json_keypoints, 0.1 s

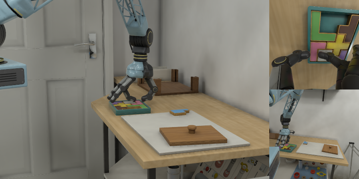R 692 -54 28, -5 1 -100, -94 34 5, 22, tips 0 -24 158, 30 122 159, 0 22 161, -30 123 159. Camera -337 -1555 438, 55 81 -19, 83 -56 -1
{"arm": {"points": [697.3, -55.0, 147.7, 711.5, -61.1, 26.9, 671.9, -46.5, 28.9], "thumb": [0.0, -23.9, 157.8], "index": [30.3, 122.4, 158.6], "middle": [0.0, 21.6, 160.5], "ring": [-30.3, 122.7, 158.7]}}

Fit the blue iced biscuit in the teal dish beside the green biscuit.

{"arm": {"points": [697.4, -54.9, 147.8, 711.8, -61.1, 26.9, 671.9, -46.4, 28.9], "thumb": [0.0, -24.2, 157.9], "index": [30.3, 124.2, 157.4], "middle": [0.0, 21.1, 160.5], "ring": [-30.3, 124.4, 157.0]}}
